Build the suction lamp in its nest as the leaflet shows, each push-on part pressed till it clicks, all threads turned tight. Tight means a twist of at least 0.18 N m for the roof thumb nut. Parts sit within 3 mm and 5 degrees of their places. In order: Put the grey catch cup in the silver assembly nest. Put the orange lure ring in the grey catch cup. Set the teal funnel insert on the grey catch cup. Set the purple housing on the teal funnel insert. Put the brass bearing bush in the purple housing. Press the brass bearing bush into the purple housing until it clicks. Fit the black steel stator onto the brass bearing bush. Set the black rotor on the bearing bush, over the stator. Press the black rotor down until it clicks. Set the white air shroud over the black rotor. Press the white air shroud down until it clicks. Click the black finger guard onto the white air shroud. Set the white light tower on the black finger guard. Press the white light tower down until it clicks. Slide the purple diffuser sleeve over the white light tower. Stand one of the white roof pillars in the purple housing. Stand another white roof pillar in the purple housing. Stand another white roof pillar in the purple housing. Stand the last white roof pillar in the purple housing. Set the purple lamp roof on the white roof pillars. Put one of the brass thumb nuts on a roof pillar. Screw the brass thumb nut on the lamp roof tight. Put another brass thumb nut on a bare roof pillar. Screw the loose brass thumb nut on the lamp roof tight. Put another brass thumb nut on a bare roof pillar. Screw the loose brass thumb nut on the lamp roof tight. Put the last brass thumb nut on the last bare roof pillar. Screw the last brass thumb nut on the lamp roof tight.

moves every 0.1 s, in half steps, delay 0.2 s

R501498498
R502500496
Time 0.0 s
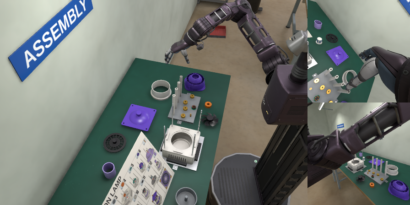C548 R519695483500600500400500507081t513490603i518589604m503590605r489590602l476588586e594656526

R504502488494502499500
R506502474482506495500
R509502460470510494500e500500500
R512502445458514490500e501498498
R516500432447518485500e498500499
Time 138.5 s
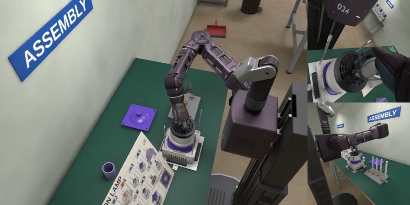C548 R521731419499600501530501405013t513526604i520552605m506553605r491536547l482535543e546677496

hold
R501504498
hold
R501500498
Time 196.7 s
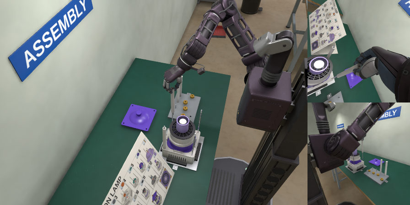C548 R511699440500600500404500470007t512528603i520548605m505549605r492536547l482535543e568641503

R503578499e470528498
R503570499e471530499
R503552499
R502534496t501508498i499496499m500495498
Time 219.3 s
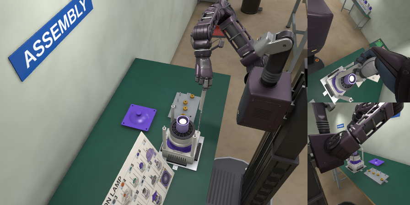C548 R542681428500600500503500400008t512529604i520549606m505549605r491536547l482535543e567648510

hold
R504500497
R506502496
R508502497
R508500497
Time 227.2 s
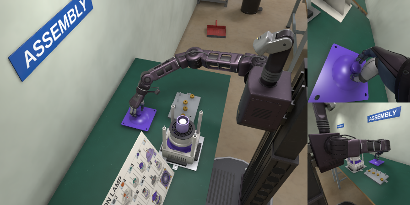C548 R467769470500600500433500426041t512513604i520566606m505566606r492534555l482532550e543704501

Rt500506500i500494500m500494500
Rt500512500i500488500m500488500
Ri500488500m500487500
Rt500510500i500487499m500487499
Rt500502499i500498499m500500499l500500499
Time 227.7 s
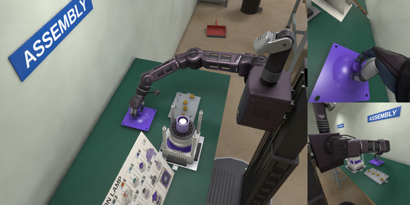C548 R468770470500600500433500426031t512518604i520561606m505561606r492534555l482532550e543704500

Rt501508498i499498499m500500498r500500498l500501498
Rt502514496i499497498m500498497l501500498
Rt502512497r500500497l501500498
R501498498t501513497i499492498m500493498l501500498
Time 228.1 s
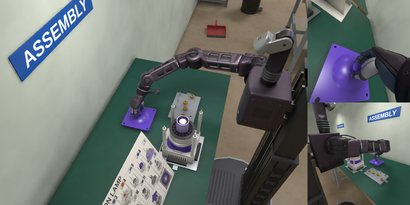C548 R468770470500600500433500426025t512519605i520557606m505557606r492534555l482533550e543704500

Rt501512497r500500498l501500498
Rr500500498l500500498
R501492498r500500498l500500498
R501484498
R501472498m499494498r500500498l500501498
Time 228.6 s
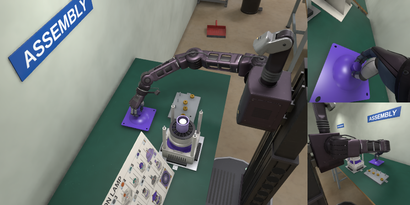C548 R468770470500600500433500426023t513521604i520557606m506556605r492534551l482533546e543704500

R502468496
R502476496
Rr500501499l500501499
hold
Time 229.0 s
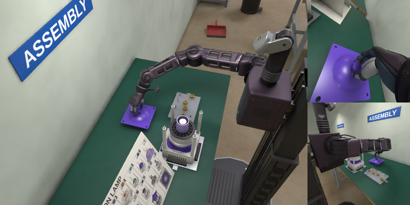C548 R468764470500600500433500426023t513521604i520557606m505556605r492534549l482534544e543701502

hold
R501480498
R501458498r500501499
R501430498e502450510
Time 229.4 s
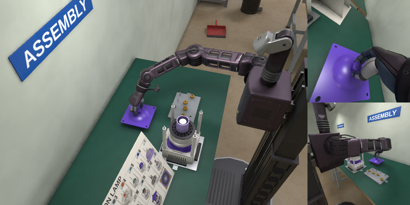C548 R468764470500600500433500426023t513521604i520557606m505556605r492535548l482535543e543701502

R502406496
R502392496
R502388496
R504390497e507438499
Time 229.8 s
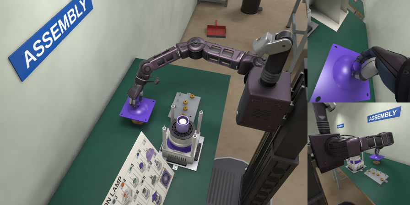C548 R467747470500600500433500426023t513521604i520557606m505556605r492535547l482535543e544691504

R506390492e509438496
R519394480e514436498
R531400469
R548416455
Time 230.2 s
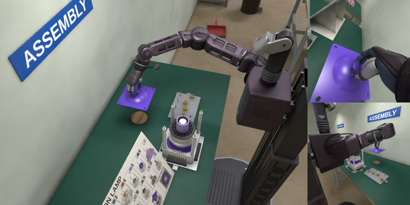C548 R468724469500600500433500426023t513521604i520557606m505556605r492535547l482535543e546678504

R562434439
R573458431500502500500e536440509
R578474425e535442502
R579482423e531446496
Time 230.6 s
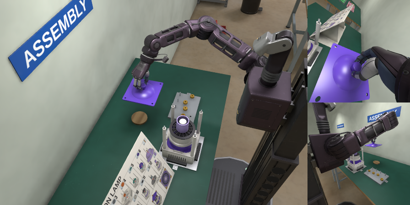C548 R479708458500600500432500426023t512521604i520557606m505556605r492535547l482535543e552665506

R579486423e529446488
R582486423e529444479
R582486423e529444470
R579486423498502499500e526444462
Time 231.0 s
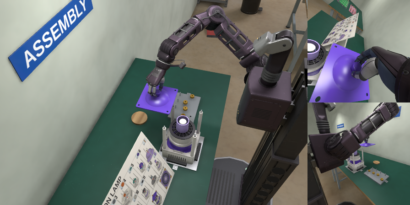C548 R496704442499600500432500427023t513521604i520557606m505556605r492535547l482535543e559652505

R579490423e528442454
R574498430e526448448
R562508439e523456446
R540518460e512472459
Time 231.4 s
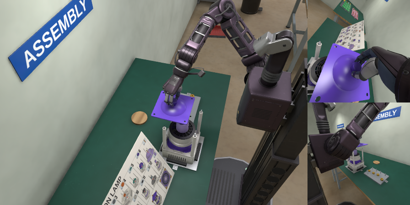C548 R513702426499600500431500428023t513521604i520557606m505556605r492535547l482535543e565639497

R522524478e499488475
R510516489e496500491
R504506497e496502498
hold
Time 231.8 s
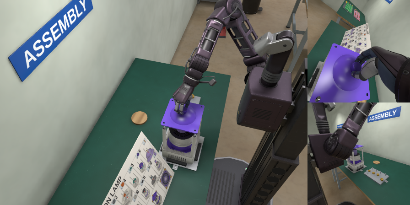C548 R521706419500600500431500427023t513521604i520557606m505556605r492535547l482535543e568633487

hold
R501506498
R501514498501500498500e493506496
R501516498e489508499
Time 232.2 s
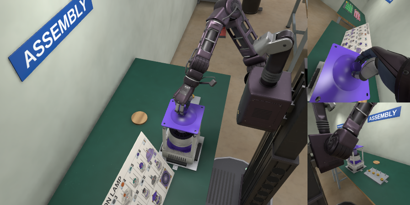C548 R521707419500600499431500427023t513521604i520557606m505556605r492535547l482535543e568633487

R499514497e490508502
R501512498i498492498m500495499r499501499e492508503
R501508498502500501500e492506503
R501504498e495504502
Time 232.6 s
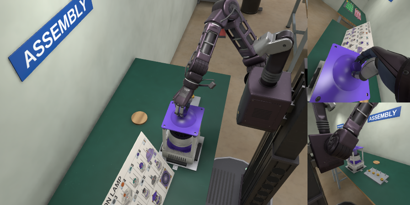C548 R521710419501600500431500427023t512521604i520557606m505556605r492535547l482535543e566634487

hold
hold
hold
R501504498
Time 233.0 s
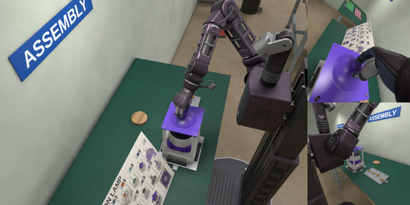C548 R521711419501600500431501427023t513521604i520557606m505556606r491536547l482535543e565635487

R501512498t501509498i499494498m500496498e493506501
R501514498t500503500i500498500m500499500e489510504
R501512498t500499500i500501500m500501500e491510504
Rt500497500i500503500m500503500e494506504
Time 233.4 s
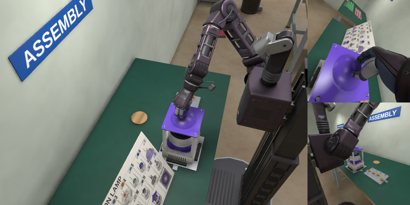C548 R521713419501600500431501427024t512520604i519557605m505556606r491536547l482535543e564635487

R501502498t500495500i500505500m500505500
Rt500491500i500510500m500511500r500499503l500500501
Rt500495500i500507500m500508500l500499505
Rr500498506l500499504
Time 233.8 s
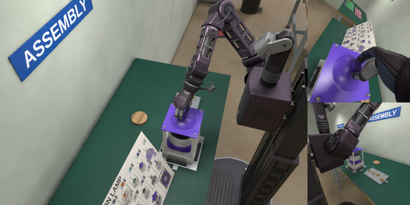C548 R521714419500600500431501427032t512516605i520561606m505561606r491536547l482535543e563637488

Rr500500504l500499502
R501496498r500500503l500500501
R501484498r500500502l501500501
R500468500t500501500i500499500m500499500r500499503l501499503
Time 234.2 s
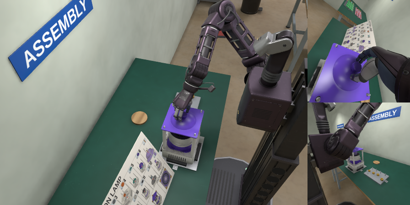C548 R521714419501600500431501427042t512512604i520567606m505567606r491534553l481533547e563637488

R501446507500498500500t501506500i500497500m500497499r500499501l501499502
R503436517500492500500t500501500i500499500m500499500r500500501
R508466547500480500500i500499500m500499500
R512508573500470500500t500498500e510560595
